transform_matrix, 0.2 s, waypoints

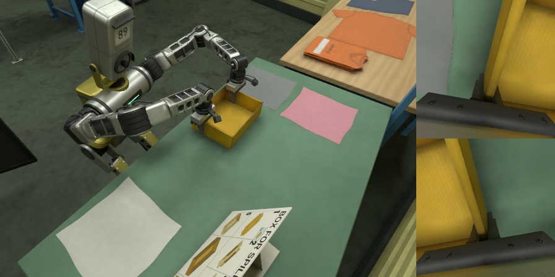R 401 79 853, -1 0 -100, -16 -99 0, 9. L 443 336 850, 0 0 -100, -16 -99 0, 9. Base. Camera 729 -552 1622, -28 59 -76, 89 45 2
right matrix: 0.988 -0.157 -0.010 0.401 -0.157 -0.988 0.002 0.079 -0.010 0.000 -1.000 0.853; gripper: 0.009
left matrix: 0.987 -0.158 -0.004 0.443 -0.158 -0.987 -0.002 0.336 -0.004 0.003 -1.000 0.850; gripper: 0.009
base: 0.000 0.000 0.000

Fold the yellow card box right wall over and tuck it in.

right matrix: 0.985 -0.174 -0.004 0.411 -0.174 -0.985 -0.004 0.091 -0.003 0.005 -1.000 0.845; gripper: 0.007
left matrix: 0.986 -0.164 0.002 0.456 -0.164 -0.986 0.002 0.349 0.002 -0.003 -1.000 0.843; gripper: 0.007
